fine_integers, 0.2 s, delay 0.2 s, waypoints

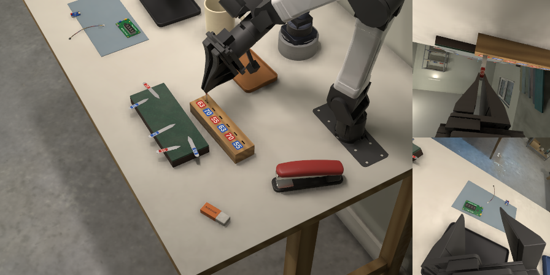R 292 -306 120, 78 8 -62, 45 -76 47, 75. L 302 81 77, 89 7 -45, -8 100 -1, 8. Camera 754 1011 1072, -28 -60 -75, -88 47 -4
29160,-30607,12021,24549,9625,12296,7500,30192,8128,7654,-870,20305,464,789

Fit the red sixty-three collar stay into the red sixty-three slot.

29161,-30598,12018,24549,9630,12297,7500,30254,8142,6492,-870,20305,464,481
